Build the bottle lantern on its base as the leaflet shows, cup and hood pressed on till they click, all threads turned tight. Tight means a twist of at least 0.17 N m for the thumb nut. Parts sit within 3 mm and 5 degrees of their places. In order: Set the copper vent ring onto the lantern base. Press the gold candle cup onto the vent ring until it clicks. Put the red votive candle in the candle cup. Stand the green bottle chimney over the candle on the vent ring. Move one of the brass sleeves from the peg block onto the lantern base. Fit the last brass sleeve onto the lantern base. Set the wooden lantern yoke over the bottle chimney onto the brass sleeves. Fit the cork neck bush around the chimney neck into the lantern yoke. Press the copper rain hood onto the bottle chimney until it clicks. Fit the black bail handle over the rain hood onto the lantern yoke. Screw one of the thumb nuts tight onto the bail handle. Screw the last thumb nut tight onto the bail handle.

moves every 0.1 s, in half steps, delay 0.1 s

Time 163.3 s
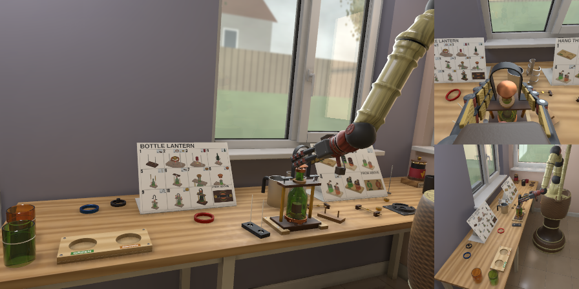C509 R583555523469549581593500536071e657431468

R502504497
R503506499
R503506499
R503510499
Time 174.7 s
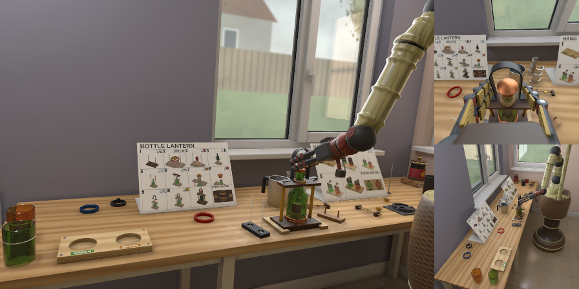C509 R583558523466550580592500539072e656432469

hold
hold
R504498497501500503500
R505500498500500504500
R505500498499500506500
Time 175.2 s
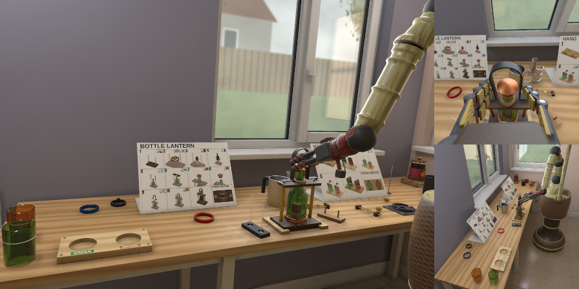C509 R583558523466549580592501539072e656432468

R503500499
R503502499
R503502499
R504502497
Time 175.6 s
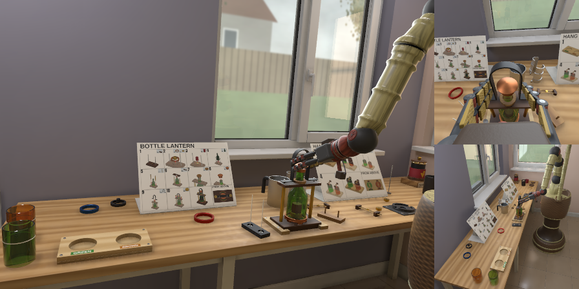C509 R583559523465549580592503539072e656432469

R504502497499500502500
R503504499
R501506498
R501496498500500500500
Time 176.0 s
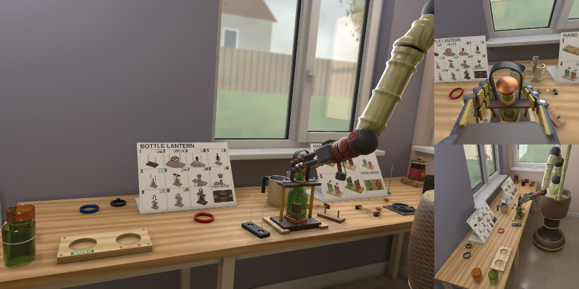C509 R583560523464549580592504539072e655433469

hold
hold
hold
hold
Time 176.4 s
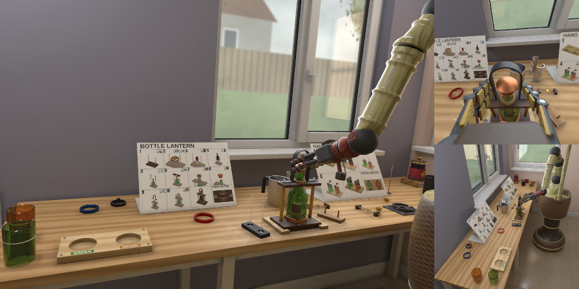C509 R583560523465549580592504538071e655433469

hold
R503498499
hold
R505498498501500498500
R505500498
R507500499
hold
R504502500
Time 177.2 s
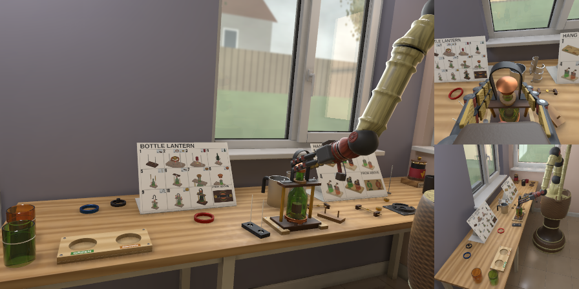C509 R583560523465548580592504538071e655433468

R501500498500500500500
R501500498
hold
hold
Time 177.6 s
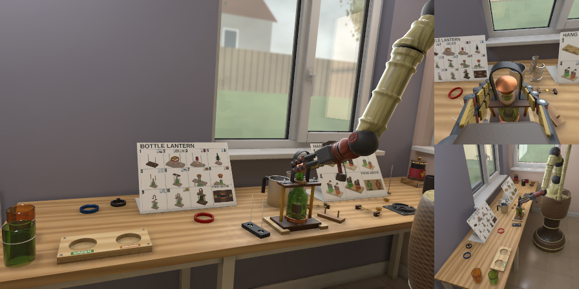C509 R584560523465549580592504538071e655433469

R501498498
R501498498498500499519
hold
R503498499
hold
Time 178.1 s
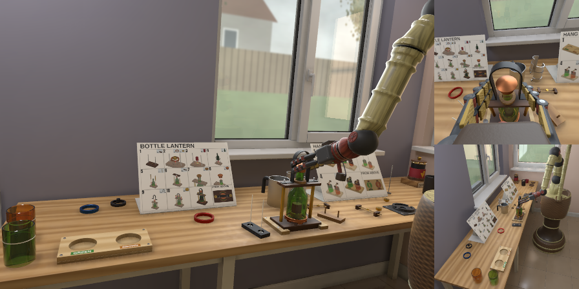C509 R583560523465549579592504538071e655433469

hold
hold
hold
hold
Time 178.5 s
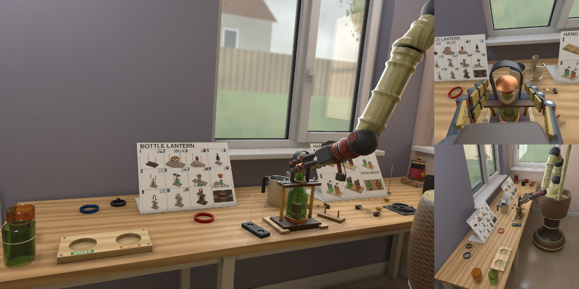C509 R583561523465550579592504538091e655433469

hold
hold
R503476499
R503450499
R504416500
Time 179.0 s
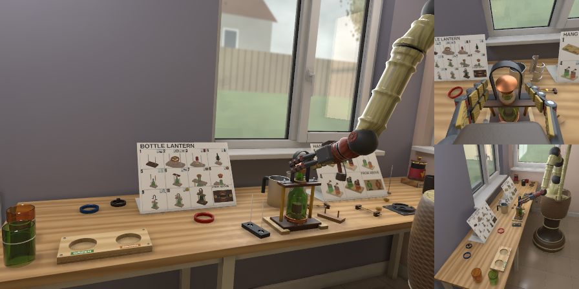C509 R583560523465550579592504539091e656432469

R511396504499500502460
R539396517494500503460
R567414533484500507460
R594456550475498516500
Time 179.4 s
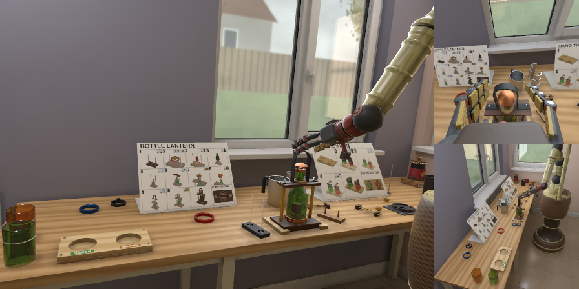C509 R586541524464551578592506539091e674422470

R606496557468498521500
R602522550465500522460
R589524542464500523461
R579524535466502520500
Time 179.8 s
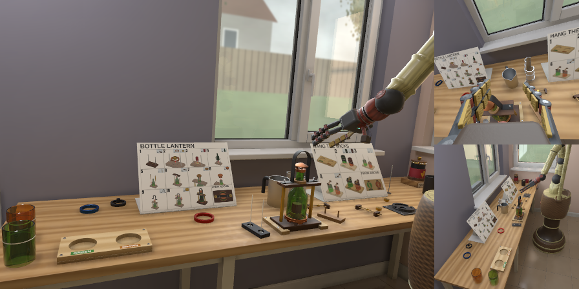C509 R606537535455560566589526538075e702416472

R572522531467506514500
R562516528470508509500
R558516528471510507500
R563518531473514503500
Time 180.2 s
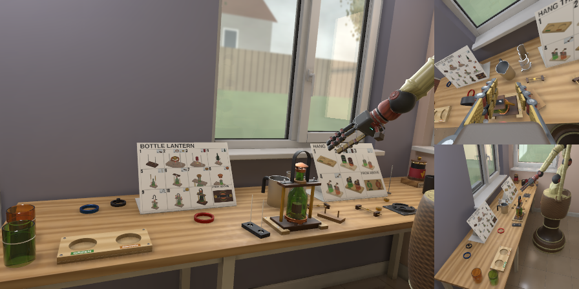C509 R621542542449569551586543527044e716420466

R573520534472520496500
R578522537471526491500
R571522537475526488500
R554520530482522488500
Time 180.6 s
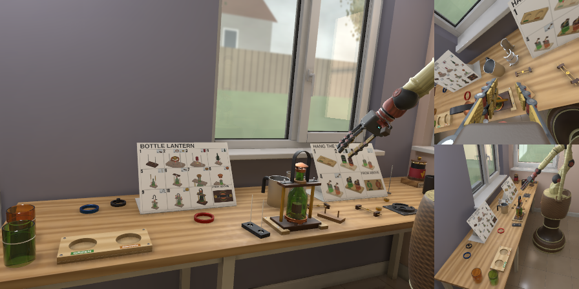C509 R635546549455579542588546507044e716419465

R541516521488518489500e460462551
R537516516490518490500
R541514516490518490500
R541512521490518490500
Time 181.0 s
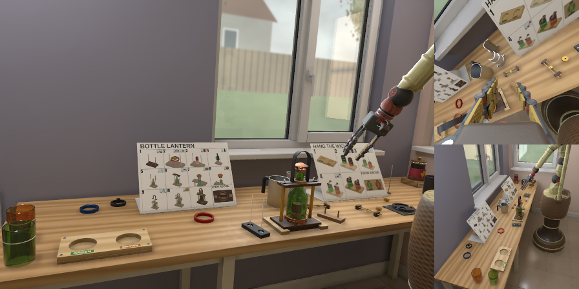C509 R643549553467586538591539490044e709411473

R538512521490518490500
R559516530484524487500
R592524544475534484500
R613530556466538483500
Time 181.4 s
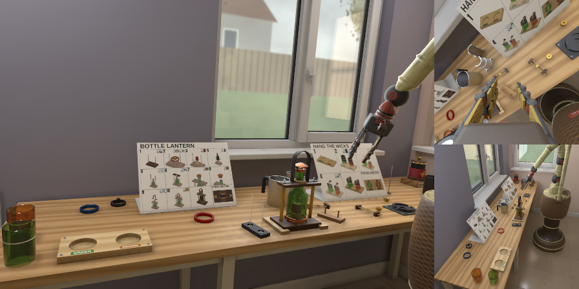C509 R653553558479592534592530474044e705411478

R620534560464536487500
R619538557466530490500
R615544553470524492500
R602562548477520492500
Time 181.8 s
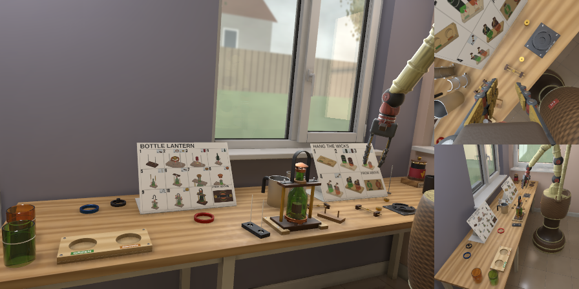C509 R676560570493599513584513447044e702414495

R585584541485514489500
R559606526491510491500
R531616510
R511612501502502497500
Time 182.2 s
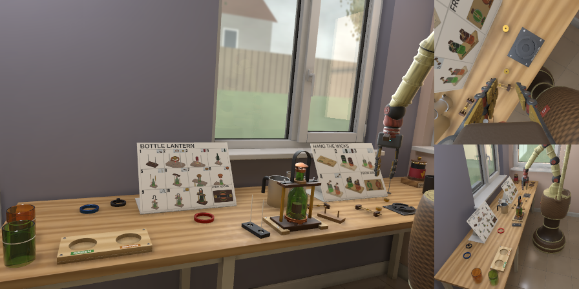C509 R693577579499600499578501437044e703423519

R504600497
R499574497
R497548496
R498522499
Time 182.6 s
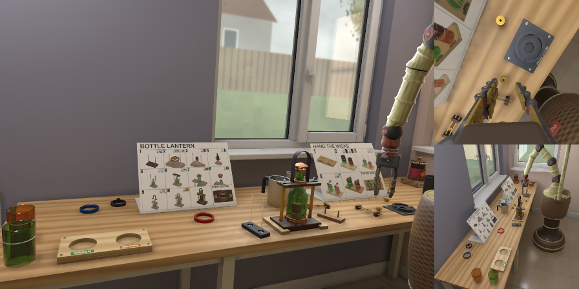C509 R695599579501600499577499436044e701435537

hold
hold
hold
hold
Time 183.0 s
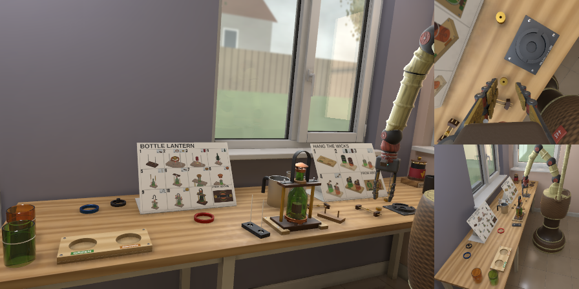C509 R695601579500600500577500436044e701436538

R498498499
R498500499
hold
hold
R501496498
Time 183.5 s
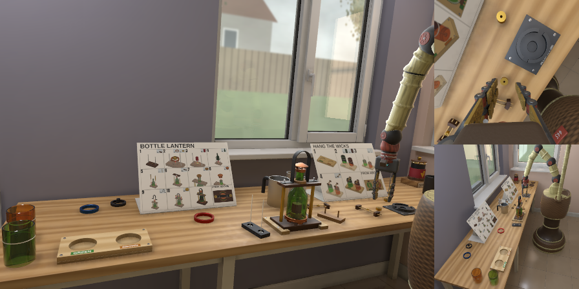C509 R695601579500600500577500436044e701436538

hold
R498498499
R493504501
R489510503
R492514502
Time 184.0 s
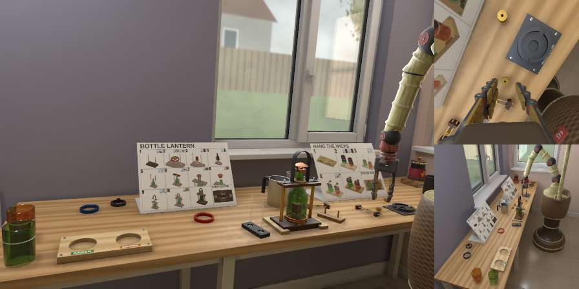C509 R694602580500600500577500436044e700437539

R497512501
R500506500
R501500498
R501498498
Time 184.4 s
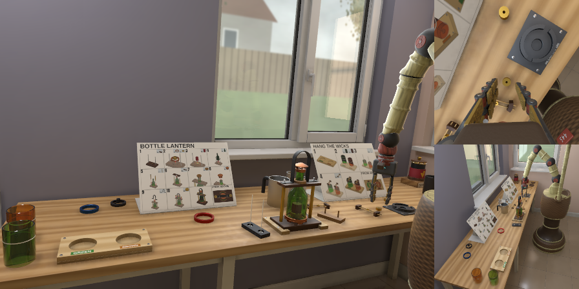C509 R693605580501600500577500436044e699439541

hold
R500500500
R501508498
R501518498
R501528498
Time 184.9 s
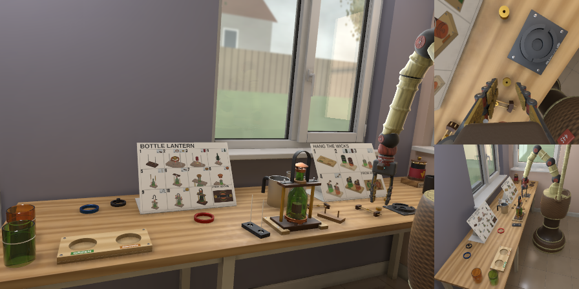C509 R693606580500600500577500436044e699440542

R501532498
R502526497
R501514498
R501504498
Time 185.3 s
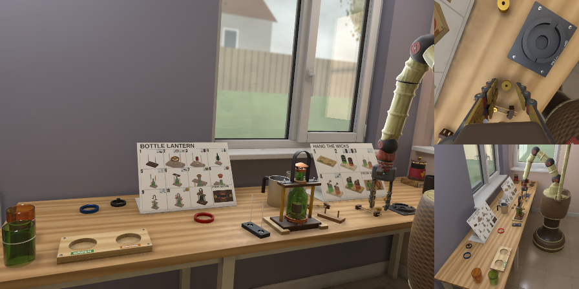C509 R693612580501600500577499436044e698444546

hold
hold
R501498498500500500470
hold
hold
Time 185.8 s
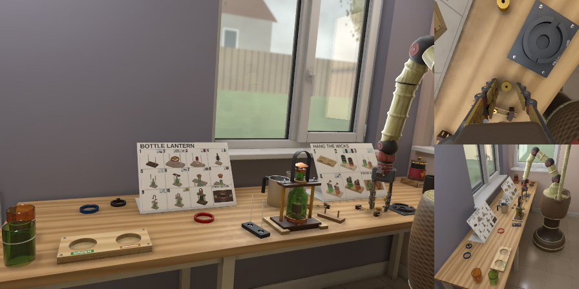C509 R693613580501600500577500436044e698445547

hold
hold
hold
hold
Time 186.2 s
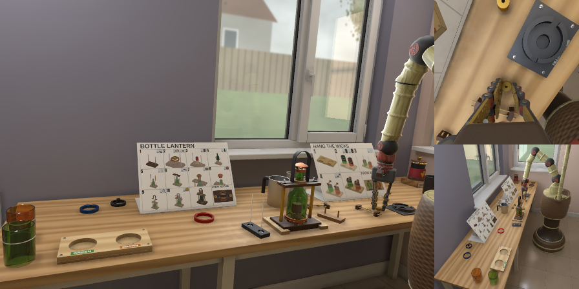C509 R693613580501600500577500436023e698445547

hold
hold
hold
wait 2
R500476500
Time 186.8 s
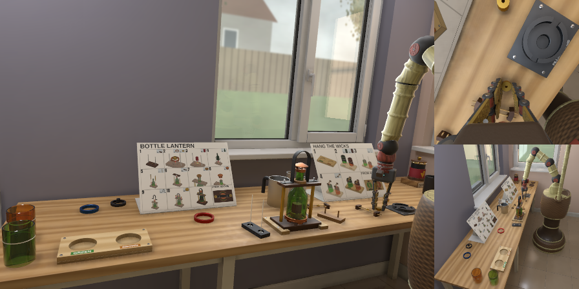C509 R693613580501600500577500436023e698445547

R500450500
R500416500
R501394498
R498376499
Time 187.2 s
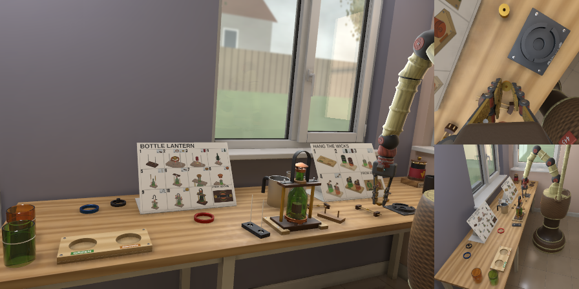C509 R693604580500600500577500436022e699439540

R493370496
R478370490497502501500
R461374483
R440386471497504501500
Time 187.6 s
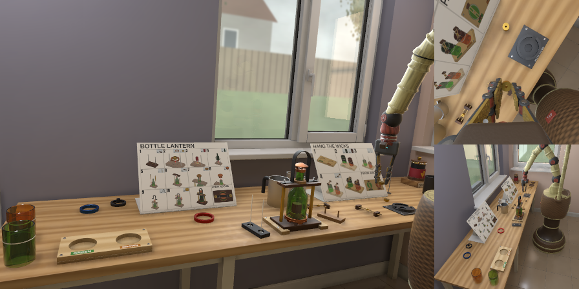C509 R691579579500600501577500436022e701424520

R422400463497506501500
R405420456497506501500
R393438450499508502500
R386452446499510502500
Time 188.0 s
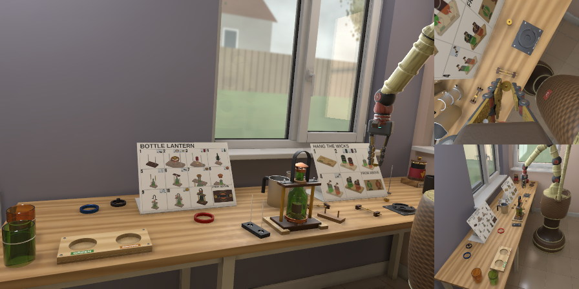C509 R676558572501600500575500433022e700416502

R384462445499512502500
R384464445498512503500
R383466444498512503500
R383466444498512503500
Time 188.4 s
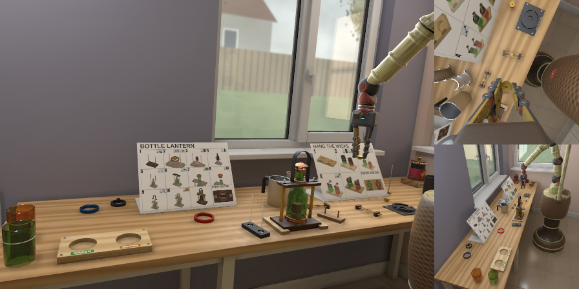C509 R652550561502600501569500428022e695414493

R383466444496514503500
R383466444496514503500
R383466444498514503500
R384466442498514503500
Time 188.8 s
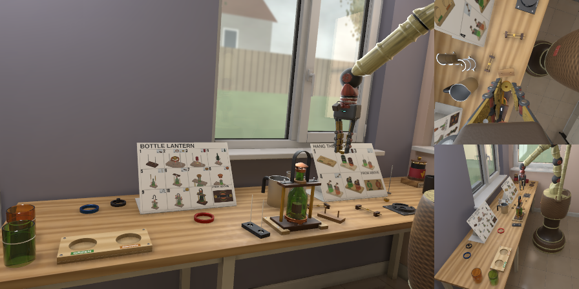C509 R628543550502600501562499422022e689414490

R384466442498514503500
R383466444498512503500
R383466444499512502500
R381470443499512502500
